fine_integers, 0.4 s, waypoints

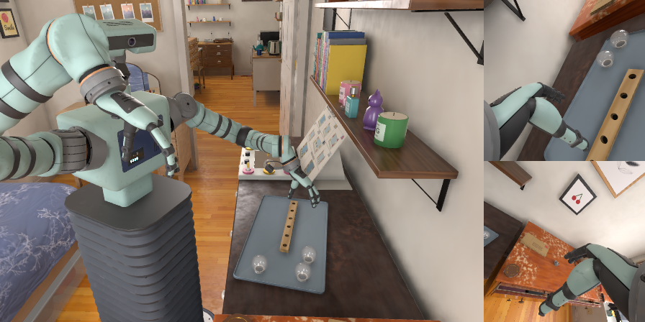R 453 -330 493, 0 0 -100, 100 0 0, 81, tips 13 -10 103, 18 89 104, 3 90 105. L 524 260 104, -1 0 -100, -99 10 1, 80, tips 13 7 104, 18 -86 105, 3 -86 106. Base. Camera 810 -661 713, -44 79 -43, 88 48 -2
45298,-33039,49293,-22178,-22208,47,8060,1259,-1035,10330,1784,8898,10428,338,8962,10528,52425,25966,10426,21000,-23302,-97,8017,1313,705,10435,1751,-8574,10530,334,-8572,10551,0,0,0

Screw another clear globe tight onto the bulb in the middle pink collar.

45288,-33174,49304,-22171,-22208,17,8060,1258,-1031,10331,1785,8896,10429,337,8960,10529,60015,11064,9321,22206,-22149,-52,7989,1317,703,10452,1745,-8584,10579,368,-8624,10543,9,-11,-1
